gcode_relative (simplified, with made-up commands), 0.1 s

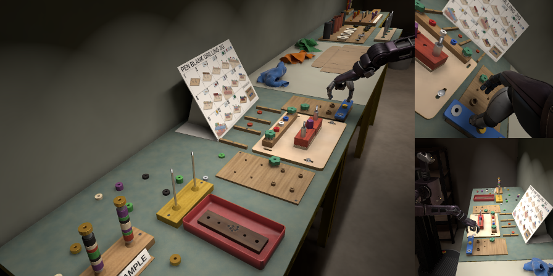R 513 -249 79, 2 0 -100, 96 28 2, 51, tips 12 7 104, 20 71 106, 6 71 106, -8 33 55, -18 33 50. Base. Camera -28 862 588, 67 -55 -51, -65 -76 -5

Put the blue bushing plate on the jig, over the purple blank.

G91 G1 X0.0 Y-13.0 Z-7.9 A0.1 B0.3 C0.0 S51.6
